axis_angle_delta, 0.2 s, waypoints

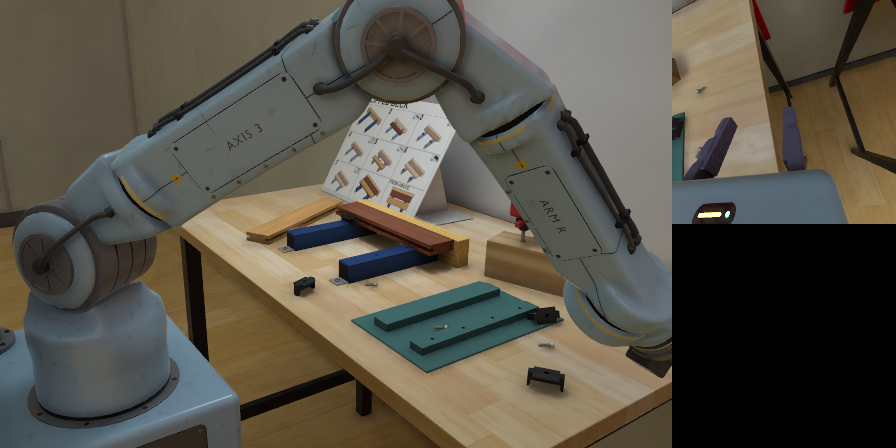R 622 -378 74, 81 -3 -59, -9 -99 -6, 57. Base. Camera -52 -665 431, 52 80 -31, 84 -55 0

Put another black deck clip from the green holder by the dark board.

position: 0.3 3.4 -0.2; rotation: 0.56 0.39 -0.73 17.0
base: 0.0 0.0 0.0
